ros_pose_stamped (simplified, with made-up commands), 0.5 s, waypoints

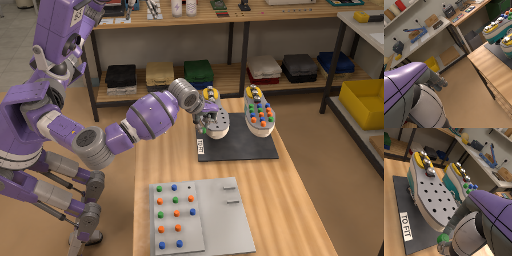R 621 -240 175, 2 2 -100, 74 67 3, 5, tips 16 31 124, 16 59 125, 7 44 64, -10 42 56. L 422 330 358, 0 0 -100, -100 0 0, 96, tips 15 12 123, 21 -106 124, 4 -106 125, -13 -107 122. Base. Camera 494 -1205 911, 7 79 -60, 100 -10 -1
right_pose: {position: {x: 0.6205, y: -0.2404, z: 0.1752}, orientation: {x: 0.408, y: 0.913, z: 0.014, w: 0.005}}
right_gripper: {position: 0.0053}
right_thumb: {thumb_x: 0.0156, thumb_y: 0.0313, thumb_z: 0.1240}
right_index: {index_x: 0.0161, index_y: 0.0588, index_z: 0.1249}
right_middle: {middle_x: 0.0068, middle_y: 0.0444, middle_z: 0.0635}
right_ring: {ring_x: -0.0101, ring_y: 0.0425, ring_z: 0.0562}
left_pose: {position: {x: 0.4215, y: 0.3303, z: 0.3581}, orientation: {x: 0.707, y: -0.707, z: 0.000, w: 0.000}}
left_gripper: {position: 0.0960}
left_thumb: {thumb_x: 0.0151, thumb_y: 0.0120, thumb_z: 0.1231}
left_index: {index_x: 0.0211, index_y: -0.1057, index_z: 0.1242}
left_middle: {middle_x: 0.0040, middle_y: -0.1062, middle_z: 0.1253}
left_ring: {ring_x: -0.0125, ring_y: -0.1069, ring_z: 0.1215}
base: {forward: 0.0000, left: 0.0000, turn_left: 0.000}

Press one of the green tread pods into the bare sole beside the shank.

right_pose: {position: {x: 0.6761, y: -0.1370, z: 0.1940}, orientation: {x: 0.408, y: 0.913, z: 0.014, w: 0.007}}
right_gripper: {position: 0.0000}
right_thumb: {thumb_x: 0.0171, thumb_y: 0.0433, thumb_z: 0.1207}
right_index: {index_x: 0.0177, index_y: 0.0491, index_z: 0.1219}
right_middle: {middle_x: 0.0068, middle_y: 0.0445, middle_z: 0.0635}
right_ring: {ring_x: -0.0100, ring_y: 0.0417, ring_z: 0.0566}
left_pose: {position: {x: 0.4215, y: 0.3304, z: 0.3580}, orientation: {x: 0.707, y: -0.707, z: 0.000, w: 0.000}}
base: {forward: 0.0000, left: 0.0001, turn_left: 0.000}
